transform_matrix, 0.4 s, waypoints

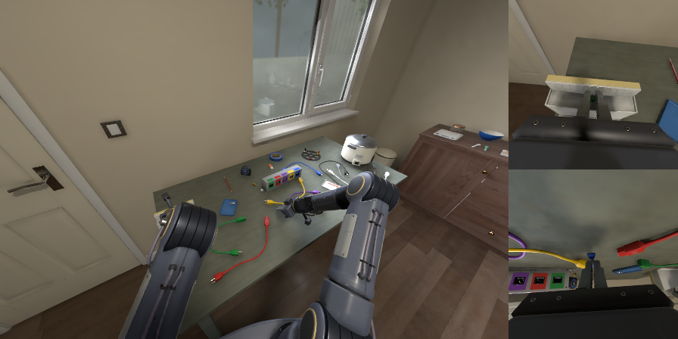R 585 -361 51, 61 35 -71, -51 86 -1, 4. L 680 148 123, 75 16 -64, 21 -98 0, 11. Base. Camera 56 -31 772, 76 -27 -60, -33 -94 0
right matrix: -0.606 -0.506 0.614 0.585 -0.363 0.862 0.353 -0.361 -0.708 -0.009 -0.706 0.051; gripper: 0.004
left matrix: 0.627 0.212 0.749 0.680 0.137 -0.977 0.162 0.148 0.767 0.001 -0.642 0.123; gripper: 0.011
base: 0.000 0.000 0.000

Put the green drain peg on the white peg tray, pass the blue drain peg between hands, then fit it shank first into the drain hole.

right matrix: -0.352 -0.724 0.592 0.571 -0.666 0.639 0.385 -0.369 -0.657 -0.259 -0.708 0.098; gripper: 0.000
left matrix: 0.630 0.208 0.748 0.662 0.131 -0.978 0.162 0.144 0.765 -0.004 -0.644 0.179; gripper: 0.000
